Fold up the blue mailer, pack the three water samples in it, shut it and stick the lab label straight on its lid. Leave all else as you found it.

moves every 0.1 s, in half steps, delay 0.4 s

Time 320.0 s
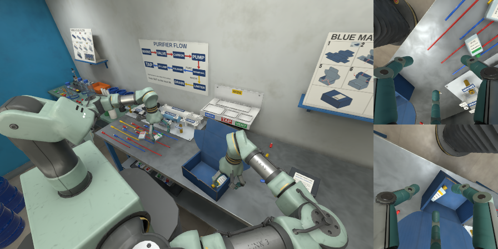C536 R529654360491599509423487563074t500454647i539522647m461522647e560604291 L442651448503600497434504575103t500563647i550471647m451472647e372594436

R536504446 L479578546t500499500i499501500m501500500
L489550520t500496500
Lt500495500i497502500m503501500
Lt500497500i501499500m498499500
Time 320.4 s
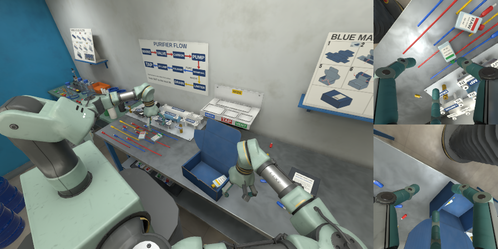C536 R536655350493599507420490559074t500454647i539522647m461522647e562602278 L434653468501600499430502571092t500556647i546473647m454474647e371594436

L499500498
hold
L499502498
L497532502
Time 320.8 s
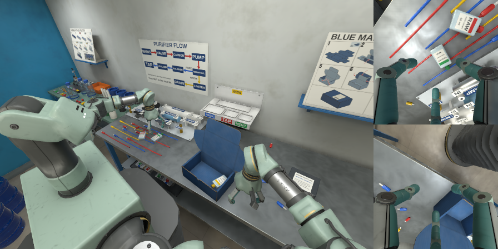C536 R541656343494600506418491556074t500454647i539522647m461522647e562601272 L431663475500600499428501570085t500553647i543475647m457475647e372598436

L496566508
L496594508
L496604508
L497592502
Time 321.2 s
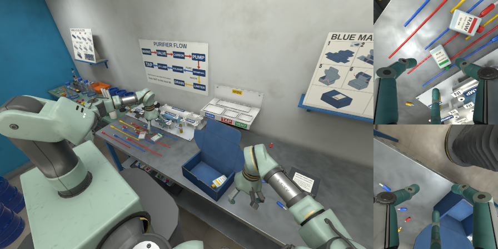C536 R541656343494600506418492556074t500454647i539522647m461522647e562601272 L431664475500600500428500570088t500552647i544474647m455474647e372598436

L497570499
L498542497
hold
hold
